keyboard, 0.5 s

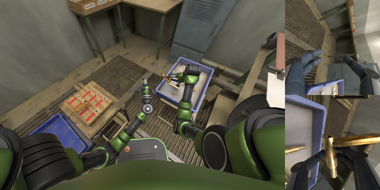R 233 600 542, -53 64 56, -71 -69 11, 21, tips 0 -24 145, 12 14 146, -12 15 146. L -8 588 480, -26 32 91, 27 -88 39, 51, tips 0 35 145, 12 -34 146, -12 -34 146. Base. Head -4 58. Camera 1284, 0 85 53, 100 0 0

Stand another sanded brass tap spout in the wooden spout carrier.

R> a101 f7 w52 k7 q17 l4 x15 L> a17 r5 w19 i6 q3 j9
